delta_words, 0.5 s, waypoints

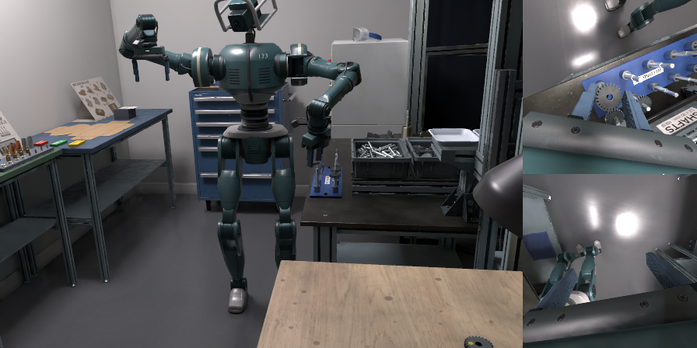R -438 183 1879, 0 100 0, -100 0 6, 110. L 174 480 1645, -5 95 29, 68 -18 71, 42. Base. Camera 1410, -1 30 95, 100 4 0

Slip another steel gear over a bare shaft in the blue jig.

R right 0 L down 9 near 1 tipnear 1 close 10 B500500500
